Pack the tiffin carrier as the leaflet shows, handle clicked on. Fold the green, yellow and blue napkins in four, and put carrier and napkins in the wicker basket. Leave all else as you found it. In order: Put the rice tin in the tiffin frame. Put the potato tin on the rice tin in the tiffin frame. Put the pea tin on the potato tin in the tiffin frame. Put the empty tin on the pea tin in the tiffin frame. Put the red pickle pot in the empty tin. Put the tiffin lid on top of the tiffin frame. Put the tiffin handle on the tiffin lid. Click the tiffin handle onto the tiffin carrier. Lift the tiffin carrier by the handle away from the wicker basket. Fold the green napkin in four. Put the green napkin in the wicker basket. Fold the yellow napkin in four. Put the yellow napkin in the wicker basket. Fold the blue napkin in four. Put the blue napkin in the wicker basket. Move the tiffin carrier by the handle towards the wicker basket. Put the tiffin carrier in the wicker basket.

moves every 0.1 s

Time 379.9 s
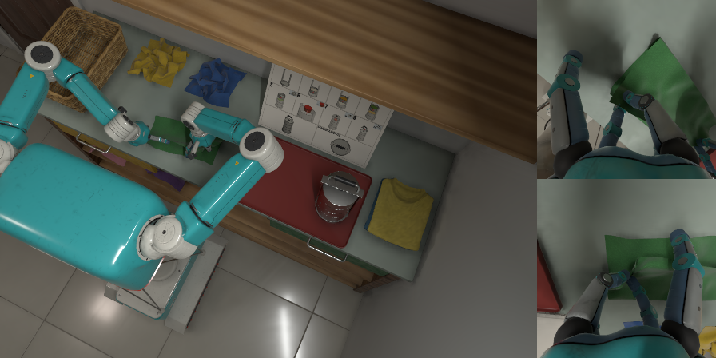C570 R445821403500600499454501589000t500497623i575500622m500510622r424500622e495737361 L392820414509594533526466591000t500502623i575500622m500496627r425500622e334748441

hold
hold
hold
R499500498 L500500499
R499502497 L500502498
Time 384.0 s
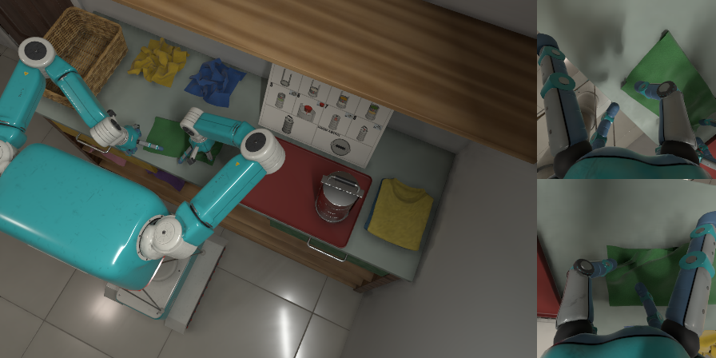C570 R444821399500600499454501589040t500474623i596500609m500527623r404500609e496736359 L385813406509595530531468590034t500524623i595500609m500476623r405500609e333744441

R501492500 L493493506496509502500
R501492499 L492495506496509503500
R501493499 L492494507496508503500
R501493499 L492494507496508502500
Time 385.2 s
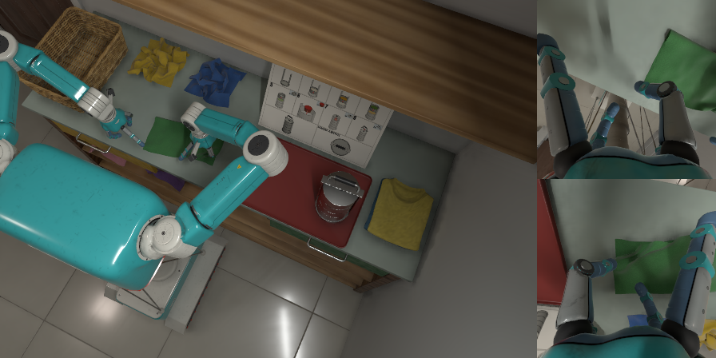C570 R446813398500600499454501589040t500474623i596500609m500527623r404500609e497732356 L375807415506599510566489574034t500524623i595500609m500476623r405500609e310738442

R502493500 L492494507497509503500
R502493500 L492494507496509502500
R502493499 L492494506496508502500
R502494499 L492495505497507502500
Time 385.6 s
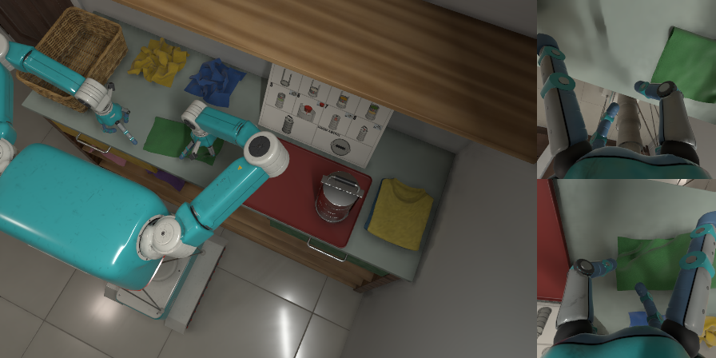C570 R447811398500600499454501589040t500474623i596500609m500527623r404500609e498730355 L372805418503600504576495565034t500524623i595500609m500476623r405500609e304737442

R502494499 L494495505497507502500
R502495500 L495496505498506502500
R501495499 L496497503498504502500
L497497502498503501500
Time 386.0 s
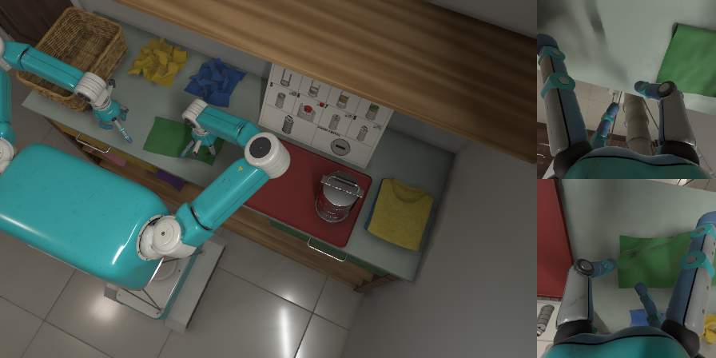C570 R448809398500600499454501589040t500474623i596500609m500527623r404500609e499730354 L370804420501600500581499559034t500524623i595500609m500476623r405500609e302737441

R500497499 L497497502499502500500
L498498500500501500500
hold
hold
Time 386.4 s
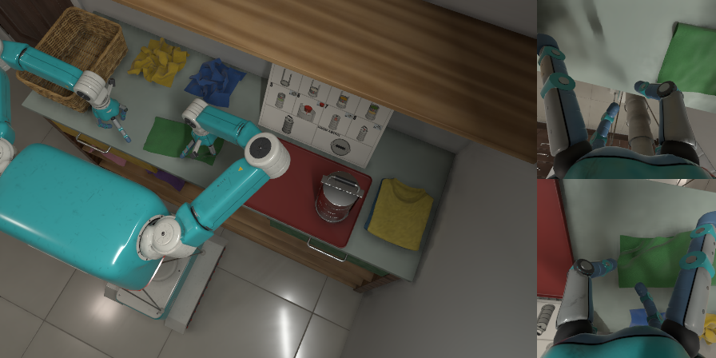C570 R448809398500600499454501589040t500474623i596500609m500527623r404500609e499729354 L369804421501600500582500558034t500524623i595500609m500476623r405500609e301737441

hold
R500499500500499500500
R500500500500497500500
R499501501500496500500
R499501502500495500500
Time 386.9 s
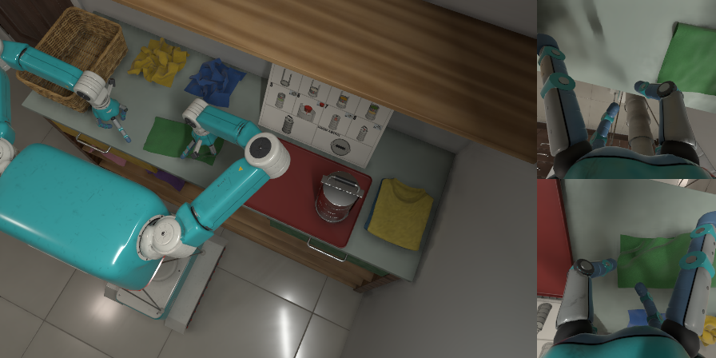C570 R448810399500600499451501587040t500474623i596500609m500527623r404500609e498730354 L369804421501600500582500558034t500524623i595500609m500476623r405500609e301737441

R500501502500493500500
R500501502501492500500
R500502503501491500500
R499502503500491500500
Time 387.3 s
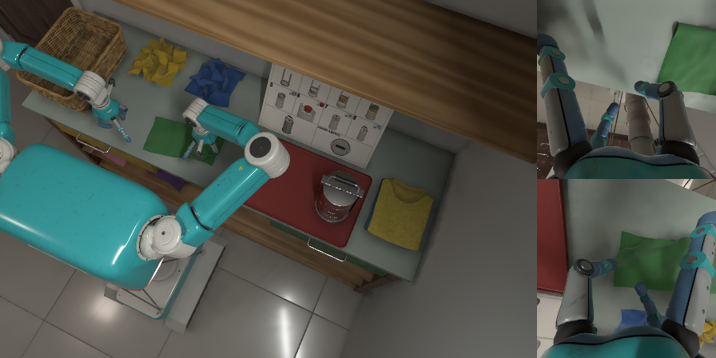C570 R448811400500600500441500581040t500474623i596500609m500527623r404500609e498731355 L369804421501600500582500558034t500524623i595500609m500476623r405500609e301737441

R499502503500492500500
R500502503500492500500
R500502503500491500500e497500503
R499502503500491500500 Le502496499
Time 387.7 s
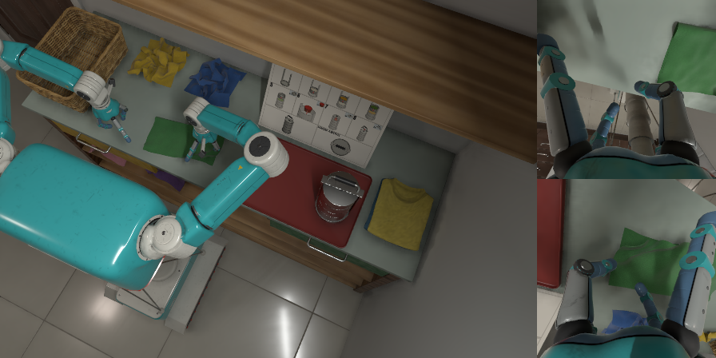C570 R448812402500600500431500573040t500474623i596500609m500527623r404500609e498732356 L369804421501600500582500558034t500524623i595500609m500476623r405500609e301737441

R499502503500492500500
R500502503500492500500
R500502503500492500500
R499501503501491500500
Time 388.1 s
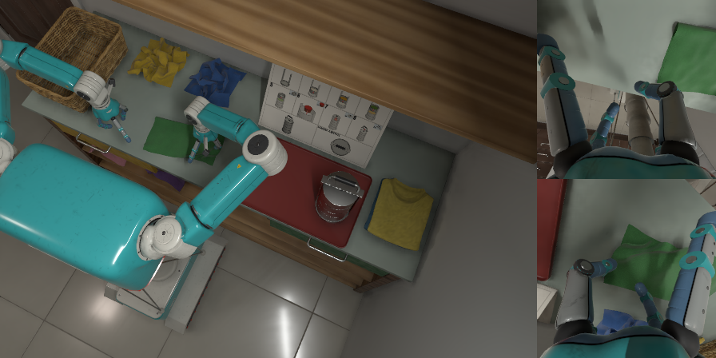C570 R448814403500600499423500564040t500474623i596500609m500527623r404500609e497733357 L369804421501600500582500558034t500524623i595500609m500476623r405500609e301736441

R499502503501491500500
R500502503500492500500
R500502503500492500500
R500502502500491500500
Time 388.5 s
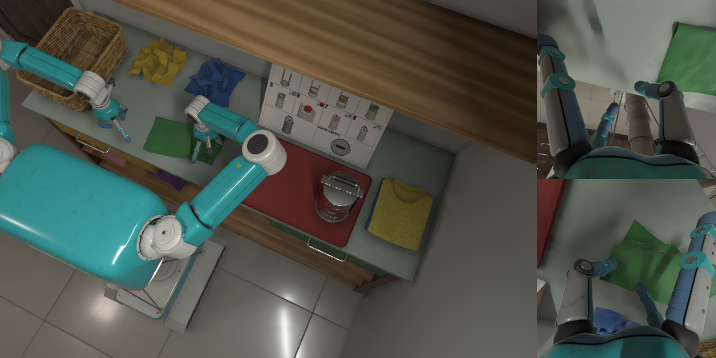C570 R448815405500600500415500553040t500474623i596500609m500527623r404500609e497735358 L369804421501600500582500558034t500524623i595500609m500476623r405500609e301736441

R500503502500491500500
R500504503500492500500
R499506503500492500500
R499508502500492500500
